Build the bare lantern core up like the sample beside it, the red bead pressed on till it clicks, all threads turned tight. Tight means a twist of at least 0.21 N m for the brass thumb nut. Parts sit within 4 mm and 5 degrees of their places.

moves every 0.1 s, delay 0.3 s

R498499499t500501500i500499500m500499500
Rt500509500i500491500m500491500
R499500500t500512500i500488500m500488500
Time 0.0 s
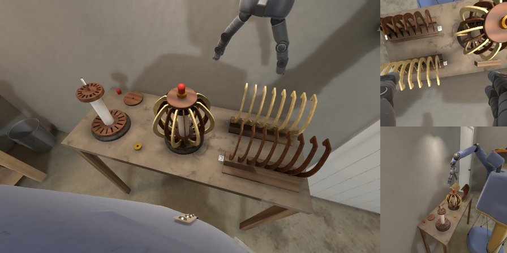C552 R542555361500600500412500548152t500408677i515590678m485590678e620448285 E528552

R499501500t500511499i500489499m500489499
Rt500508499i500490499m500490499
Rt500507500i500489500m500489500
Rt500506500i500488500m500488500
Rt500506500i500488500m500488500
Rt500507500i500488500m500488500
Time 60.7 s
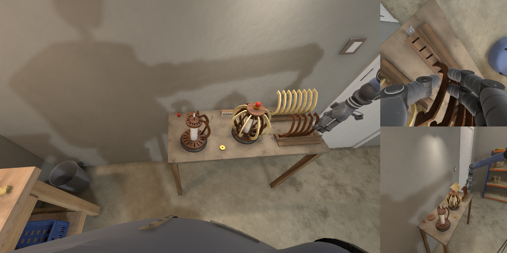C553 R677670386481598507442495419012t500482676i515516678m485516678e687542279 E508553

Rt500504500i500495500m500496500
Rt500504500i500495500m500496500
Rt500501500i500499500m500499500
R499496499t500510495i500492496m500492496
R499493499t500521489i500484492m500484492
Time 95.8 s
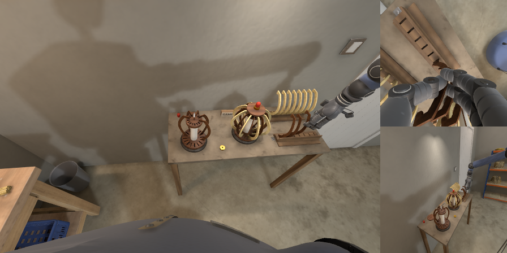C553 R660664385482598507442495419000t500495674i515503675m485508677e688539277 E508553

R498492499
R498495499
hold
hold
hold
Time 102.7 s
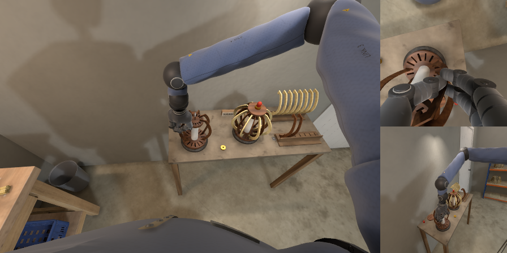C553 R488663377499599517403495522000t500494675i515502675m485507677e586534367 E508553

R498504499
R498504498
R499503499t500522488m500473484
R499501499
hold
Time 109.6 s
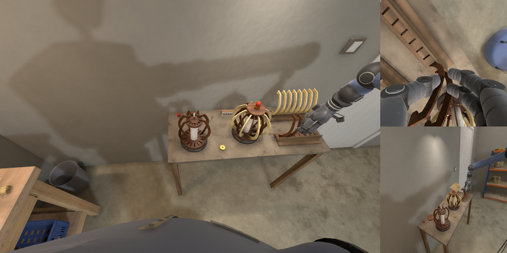C553 R651669382481598506442494419012t500483677i515517678m485516678e687540279 E508553

hold
Rt500505500i500495500m500494500
hold
Rt500505500i500495500m500494500
Rt500505500i500495500m500494500
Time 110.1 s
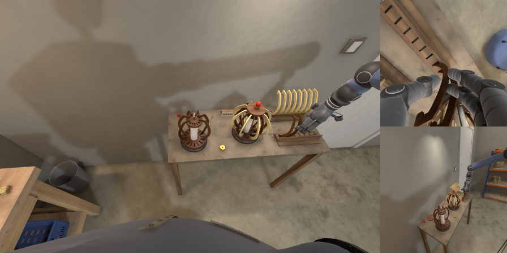C553 R652670384481598506442494419012t500483677i515517678m485516678e686540281 E508553

R499496499t500505500i500495500
R499494499t500505498i500496498m500495498
R499491499t500515491i500489494m500487493
R499487499t500525485i500482490m500479488
R499482499t500526484i500481490m500477487
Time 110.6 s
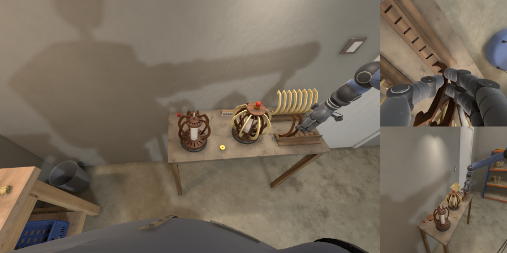C553 R652670384481598506442494419000t500490677i515509678m485509679e686540280 E508553

R499480499t500524486m500477488
R499480500i500484492e499492501
R499482499
R499485500m500476488
R499490499
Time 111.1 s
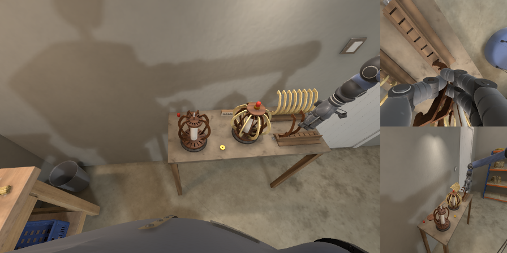C553 R652663384481598507442495419000t500495674i515503675m485507677e687538278 E508553

R499494499
hold
R499498499
hold
hold
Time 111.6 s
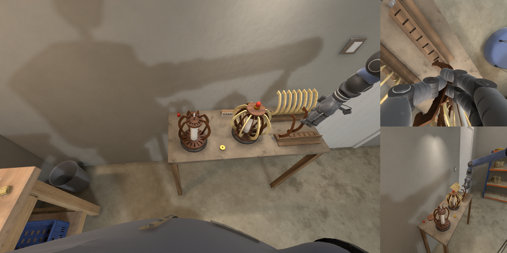C553 R652658384481598507442494419000t500494674i515503675m485507678e687536278 E508553

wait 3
R498497499
Rt500523487m500476487
hold
hold
R499498491
R499497482500502500500
R497497469500503500500
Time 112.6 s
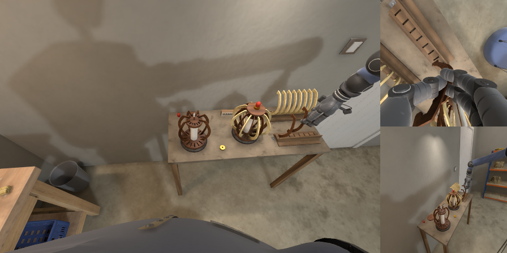C553 R652657384481598506442494419000t500494674i515503675m485507678e687535278 E508553

R492498462500504500500
R485500461500504500500m500475486
R477500466500504500500e507504475
R465499473e504501486
R453497480500501500500e500500499
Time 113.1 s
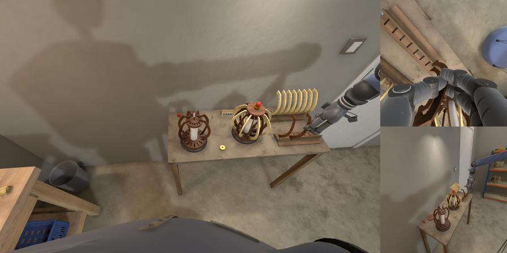C553 R650657371482598508438495422000t500494674i515503675m485507678e691537267 E508553

R444497485499501501500e498501509
R440497489499501501500e495499519
R438497491499501500500e494499525
R437497493500501500500e491497531
R438497494500502501500e489498533
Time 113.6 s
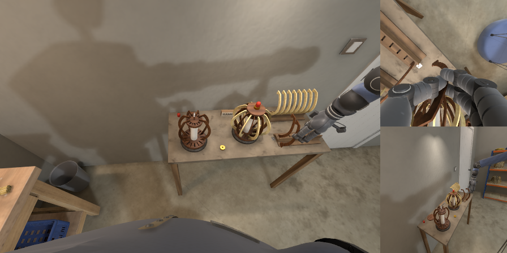C553 R629657360482598508435495424000t500494674i515503675m485507677e692538262 E508553

R437497496500502501500e486497539
R438498498500502501500e483499542
R437497500500502500500e479496548
R438498501500503500500e476498549
R437496504500503501500e473498550
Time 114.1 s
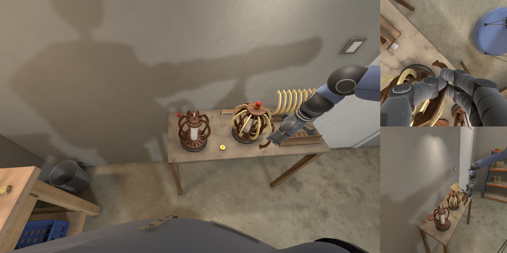C553 R597657358483598509433495426000t500494674i515503675m485507677e687537280 E508553

R437498504499504501500e468500552
R438497504500504501500e464500551
R438497504500504500500e461500551
R438497505500504500500e458500550
R437497505500505500500e455500549
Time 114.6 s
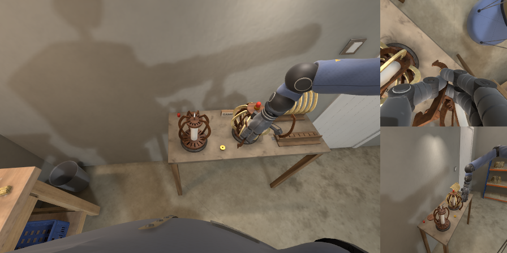C553 R565656360484598509428495431000t500494674i515503675m485507677e672534308 E508553

R438497505500505500500t500522488m500474486e452503546
R438497505500505500500e450502543
R438499505500505501500e449503539
R439501504501505501500e448504536
R443505503501506500500e447508533
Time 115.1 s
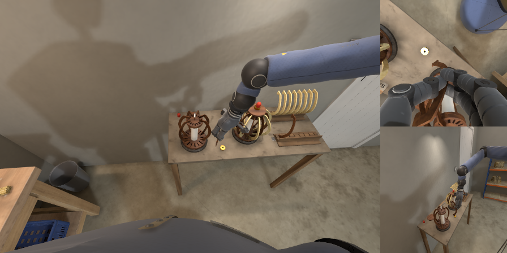C553 R534655363486599510423495437000t500494674i515503675m485507677e648533336 E508553

R452508502500506500500e454511526
R462509504500505501500e465512518
R477510505501503501500
R489509505
Ri500484492m500474485
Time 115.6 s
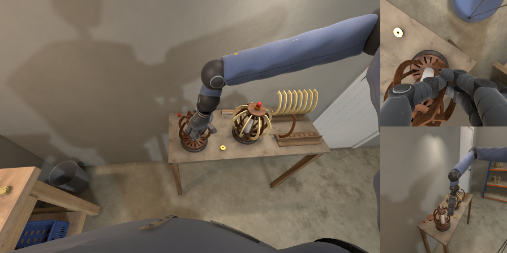C553 R506658365487599511417495445000t500494674i515503675m485507677e619535355 E508553

R499500501
hold
hold
R498499499
R498501499
